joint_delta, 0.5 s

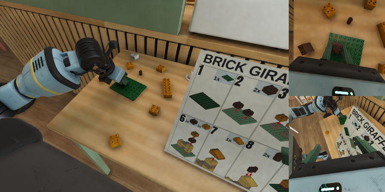R joints 87 38 -14 137 -82 90 8, 382 -114 275, 20 79 -57, 97 -25 -1, 110. L joints 73 53 -38 116 -131 85 34, 564 301 30, 50 -6 -86, -17 -99 -3, 30. Torso joints 319. Base. Camera 211 32 436, 59 27 -76, 42 -91 0

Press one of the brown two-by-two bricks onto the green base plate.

R501499498498498500499500 L482503505485510473493470 B500500500
